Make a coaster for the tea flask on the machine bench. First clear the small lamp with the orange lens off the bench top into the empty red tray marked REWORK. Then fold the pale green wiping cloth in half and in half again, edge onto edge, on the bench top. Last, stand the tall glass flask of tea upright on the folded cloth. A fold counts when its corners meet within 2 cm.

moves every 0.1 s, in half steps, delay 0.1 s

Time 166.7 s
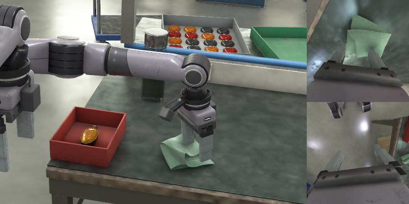C527 R449619431500600500518500598094e434577362 L535665512512599506454500589067e457611518

L508474494504512498488
L515484492508520496500
L521494487509530495492
L523498488511534493500
L523498488512534495497
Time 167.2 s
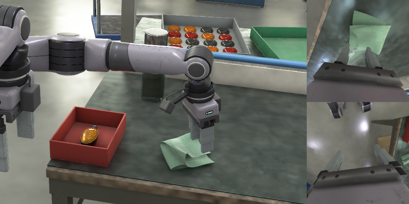C527 R449619431500600500518500598094e434577362 L538659510515598509467496594047e458608515

L519498490509526495500
L513500490505518497500
hold
L501502498501502498500
hold
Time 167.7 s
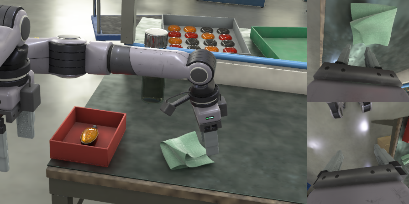C527 R449619431500600500518500598094e434577362 L542659508521597512487491599044e459608512

hold
L499508504500498500505
L499516507499496502512e501498496
L499524507497494500500
L499522507498492499500
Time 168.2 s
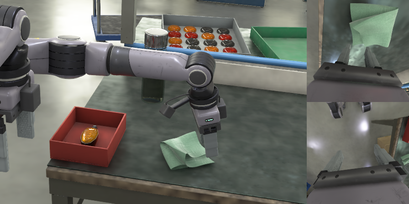C527 R449619431500600500518500598094e434577362 L542661508521597512486491599044e459608512

L499524507498494499500
L501518506
L499516504
L499516502
L500514503
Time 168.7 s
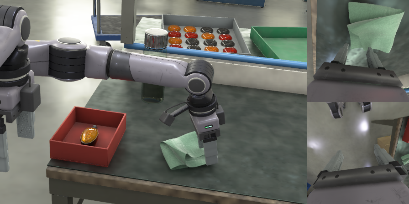C527 R449619431500600500518500598094e434577362 L542666510521597512482492598056e459610513

L502512501
hold
hold
L500502500
hold
L500502500499500502497
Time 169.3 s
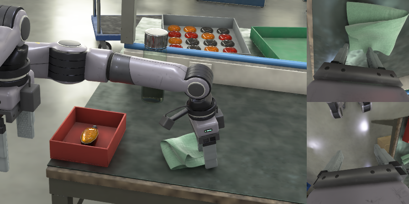C527 R449619431500600500518500598094e434577362 L542669510521597512482492598056e459611512

L499502502
L500502500500500500494
L500502500
L500502497500500500490
L499502494500500500500
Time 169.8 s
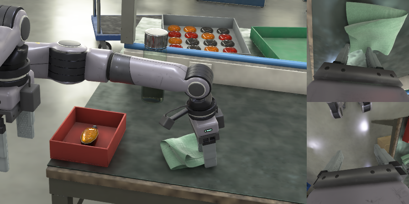C527 R449619431500600500518500598094e434577362 L542669510521597512482492598046e459611512

L501502493500500500496
L502502494
L502502494500500500500
hold
L501502496502500501500
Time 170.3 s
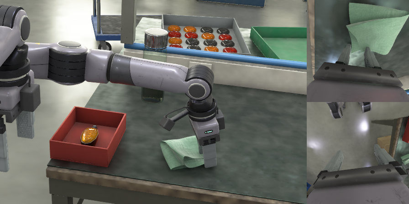C527 R449619431500600500518500598094e434577362 L542669509521597513482491598042e459611511

L501502496
hold
hold
L501502498500500497496
L501502498500500497490
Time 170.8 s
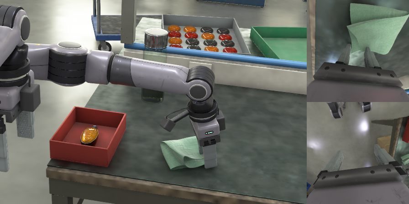C527 R449619431500600500518500598094e434577362 L542669509520597514482490598042e460611509

L501502498501500498490
L501502496503500500490
L502502494
L501502496502500501497
L501502496
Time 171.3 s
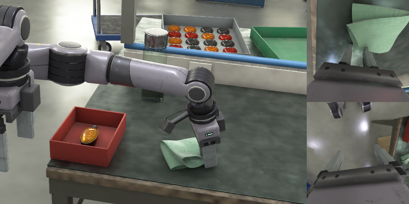C527 R449619431500600500518500598094e434577362 L542669508521597515482489598033e459611510

L501502493503500500500
hold
hold
L501502498
hold
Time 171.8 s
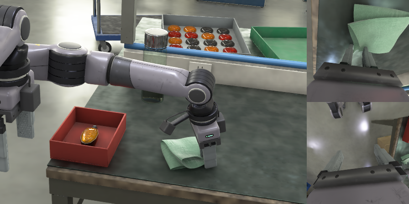C527 R449619431500600500518500598094e434577362 L542669507521596517482487597030e460611509

hold
hold
L501500498508502499500
L501496498518502497500
L501496498523502498500
L501496498520500498500
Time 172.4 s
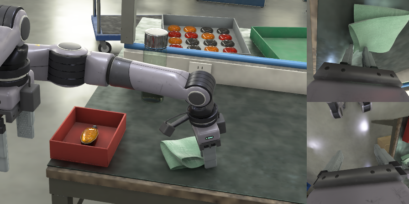C527 R449619431500600500518500598094e434577362 L542668507522595523483481597030e460611508

L499498502511496499500
L497500503503492500500
L496500507500490500500
L496500507501492498500
L496500507501492498500
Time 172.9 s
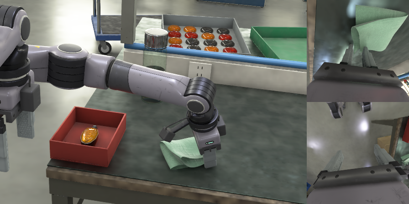C527 R449619431500600500518500598094e434577362 L542668507521592532478472594030e460611506

L496500507501492498500
hold
L499500502500498500500
hold
hold
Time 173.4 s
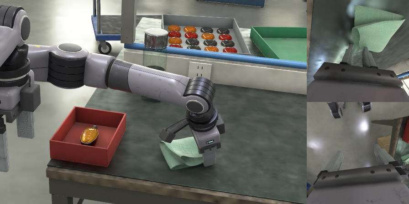C527 R449619431500600500518500598094e434577362 L541668509521592534473472592030e460611507

L503496497500500500508
L504490493500500500510
L504480493
L501472496
L500466497498500499500
L495462496496498499500
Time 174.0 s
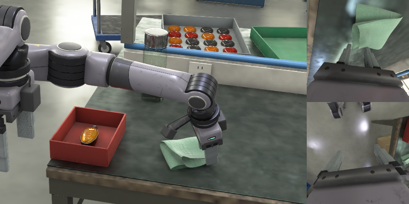C527 R449619431500600500518500598094e434577362 L542664508520592534473472592040e460610505

L481470497487492503500
L469482497481488505500
L459492500476484506500
L454498499474482507500e484498562
L454502499474482507500e476500563
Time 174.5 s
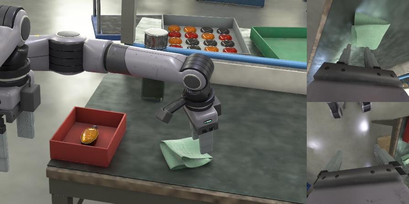C527 R449619431500600500518500598094e434577362 L536657507516596524466483593040e458607516

L456502500475484505500
L464500499481488505500
L476500498486490504500
L487500497
L496500499496498502500
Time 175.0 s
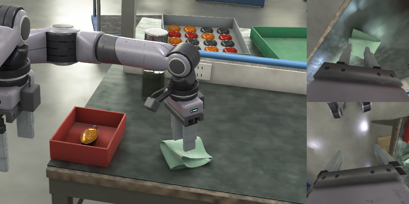C527 R449619431500600500518500598094e434577362 L526657507510599507455499589040e453608529

hold
hold
L497510497500502503495
L495520496499500504490
L494526495498500506500
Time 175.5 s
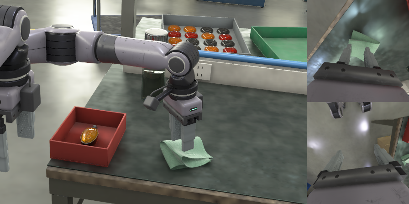C527 R449619431500600500518500598094e434577362 L525658506508600505454500589040e453608529

L493526496495500506500
L493522496496500505500
L493516496497500503500
L491514495499500504500
L491514495499500504500
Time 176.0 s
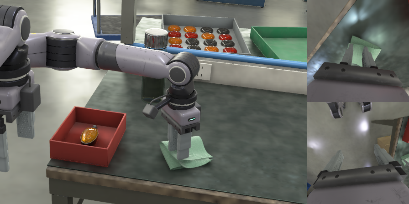C527 R449619431500600500518500598094e434577362 L523664505503600502454500589030e453611529

L491514495
L491514495497500503500
L494514498
L497514497
L498508499499500502500
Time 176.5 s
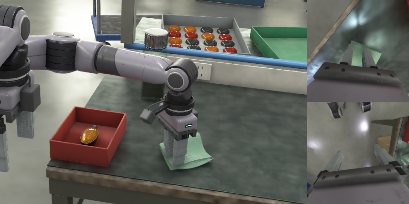C527 R449619431500600500518500598094e434577362 L521668504501600501454500589030e453613529

hold
hold
L499504502
hold
L499496502
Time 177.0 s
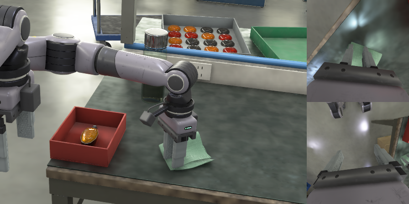C527 R449619431500600500518500598094e434577362 L521669504500600500454500589030e453613529

L500482500
L502472501
L506466499501502498503
L520472501507508495503
L537480502510514491504
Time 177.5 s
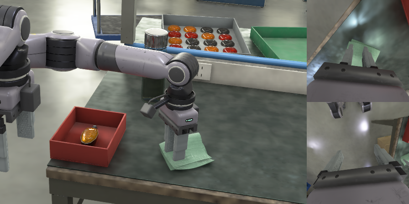C527 R449619431500600500518500598094e434577362 L522663504501600501455500589030e453611529

L550488505513518487500
L555492506514520486503
L557492506514520486500
L556492505514520486500
L549494504512516489500
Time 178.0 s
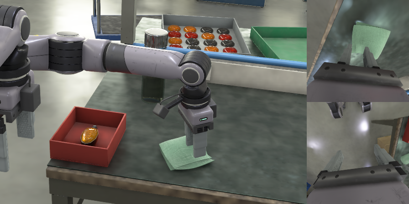C527 R449619431500600500518500598094e434577362 L535660506513598511470493595037e457608518

L534494503509512492500
L519496503505506494500
hold
hold
hold
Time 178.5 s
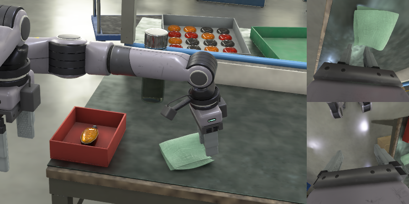C527 R449619431500600500518500598094e434577362 L541659506520597516477489597037e460607510

L503504500497496497495
L506508499491492495481
L510512498485484493500
L514514496481478489484
L517514496479476488500
L515514497479478488495
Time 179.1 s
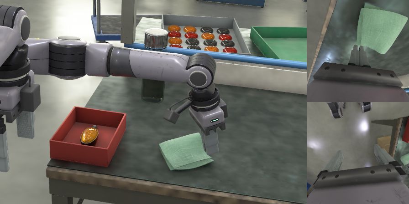C527 R449619431500600500518500598094e434577362 L543661505523597508466500594003e459609512

L513516497484482492500
L508516499491490495500
L504516498497496497500
L500518500
L499518502
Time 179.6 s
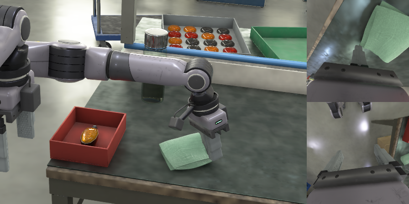C527 R449619430500600500518500598094e434577362 L546665505529596500455514588000e458612514

L499516502
L497512503
L498508506
L495506509
L495506512
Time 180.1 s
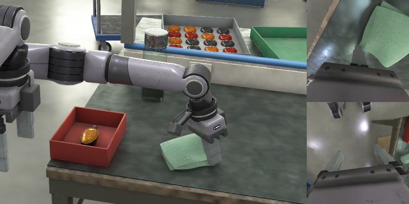C527 R449619430500600500518500598094e434577362 L546668505530596500455514588000e458613515

L493506515
L493506515e496496517
L494504513
L494504513
hold
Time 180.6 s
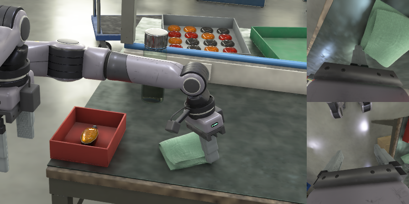C527 R449619430500600500518500598094e434577362 L545668508530596500455514588000e457613519

hold
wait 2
L499500502
L500492500
L501480498
L501470496502500501514
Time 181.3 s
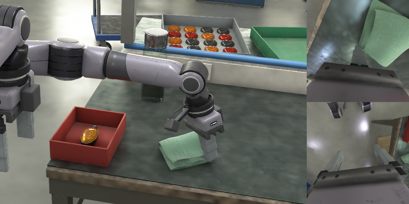C527 R449619431500600500518500598094e434577362 L544668509529596500455514588000e457613520

L496472499508506506500
L490482502515510510532
L485490506523514514500
L484494507524516515530
L486496504520514514500
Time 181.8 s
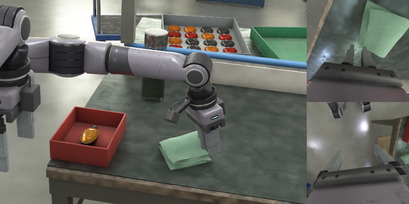C527 R449619431500600500518500598094e434577362 L543662509523597508460502592032e458609516

L491498505514510509500
hold
hold
hold
L500508500502500501500
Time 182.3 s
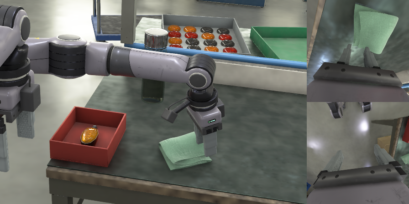C527 R449619431500600500518500598094e434577362 L541661510518597517467490594039e459608512

L500516500502502501497
L500520500
L502520501500502500500
L500518503
L499518502
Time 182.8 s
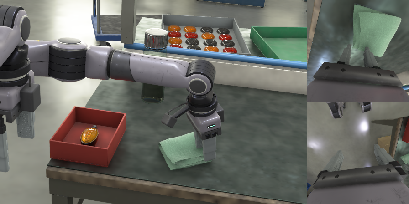C527 R449619431500600500518500598094e434577362 L541665510518597517468489594036e459610511

L499516502
L499512502
L500506500
hold
hold
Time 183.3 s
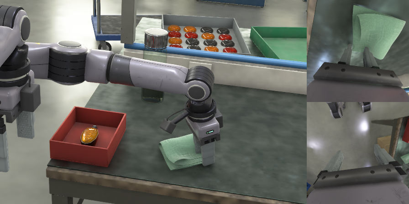C527 R449619431500600500518500598094e434577362 L540669510518597517469489594036e459611511

hold
L500502500500500500496
hold
hold
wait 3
L500502500498500499496
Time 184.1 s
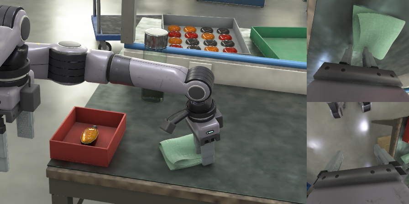C527 R449619431500600500518500598094e434577362 L540669510518597518469489594032e459611511

L501502498500500500500
L503502497
L502502494503500500500
L501502496503500500500
hold
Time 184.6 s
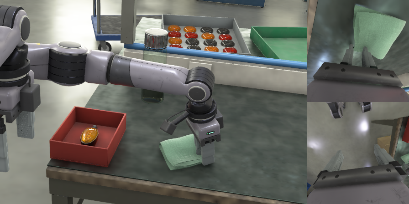C527 R449619431500600500518500598094e434577362 L541669510518597519468488594028e459611510

hold
L501502498
hold
hold
L501502498498500499497
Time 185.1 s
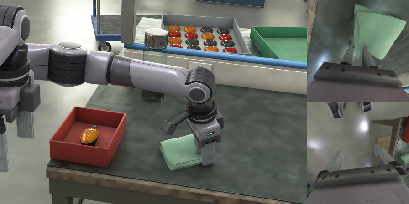C527 R449619431500600500518500598094e434577362 L541669510518597519468487594028e460611509

L501502498498502499493
L501502498501502498500
L501502498503504500500
L501502498503504500497
L501502498502506501500
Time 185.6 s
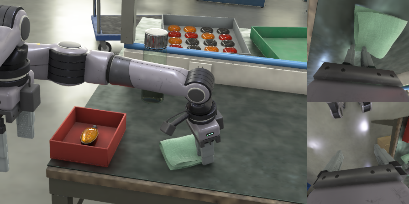C527 R449619430500600500518500598094e434577362 L541668509519596520470486594020e459611510

L501502498503506503500
L503502497504504501500
hold
hold
hold
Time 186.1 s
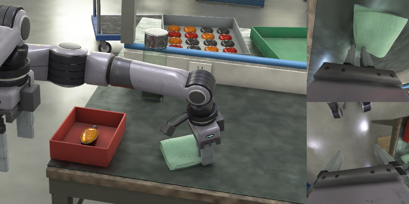C527 R449619431500600500518500598094e434577362 L541669509518596522473483595019e460611508

L501496498500500500505
L503490497500500500507
L503478497
L501468498500500500503
L497460500
L495456503500500497505
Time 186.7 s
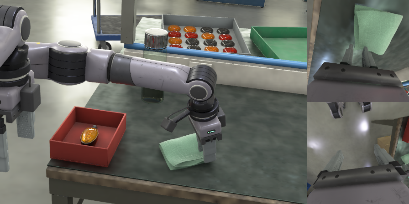C527 R449619431500600500518500598094e434577362 L541664508518596522473483595029e460609508

L483456512501500493500
L471462520503500490504e474482593
L463466526503500487500
L457470527503498484500
L464478522503498487500
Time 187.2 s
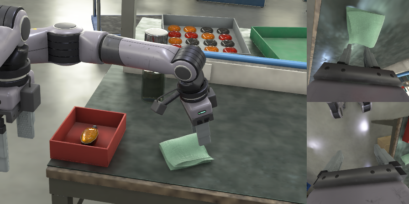C527 R449619431500600500518500598094e434577362 L536654512525594524472484595038e455605526

L476486514502500491500
L489494504
L496498502
hold
hold
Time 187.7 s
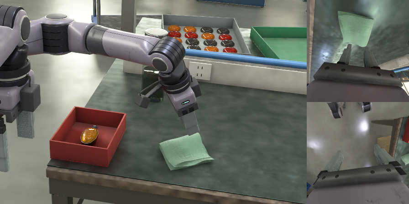C527 R449619431500600500518500598094e434577362 L530650516532591525470484594038e449604537

L511508493494498501496
L523516488489494501482
L537528481482488500500
L547536474474486500470
L556540471469484500500
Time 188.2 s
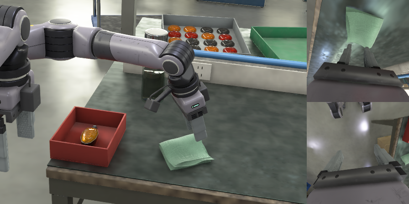C527 R449619431500600500518500598094e434577362 L536654513530594518465494593030e452606532

L554538472470484498485
L542534478477488499500
L527530486486492498500
L515524492493496499500
L507522498
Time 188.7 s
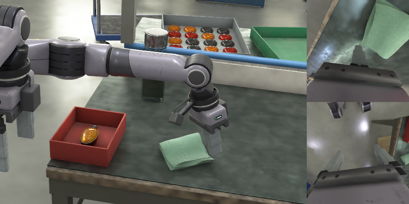C527 R449619431500600500518500598094e434577362 L546664507529596501455513588000e458610515

L503520500498500499500
L502520501
L500516503
L497512503
L496506507
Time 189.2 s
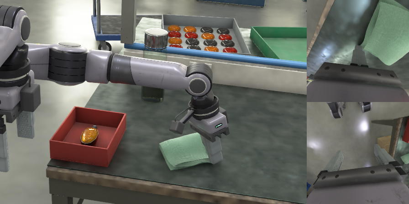C527 R449619430500600500518500598094e434577362 L547668507529596500455514588000e459612512

L494504511
L494504513
L494502513
L495496509
L497490503
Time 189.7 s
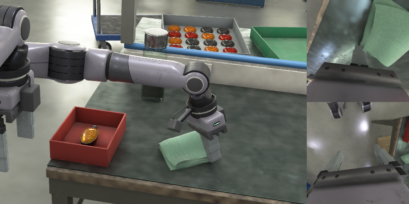C527 R449619430500600500518500598094e434577362 L546668509529596500455514588000e458613516

L501476498
L501464496
L496458499504502501500
L486458504510504501500
L470460514518510500500e481480557
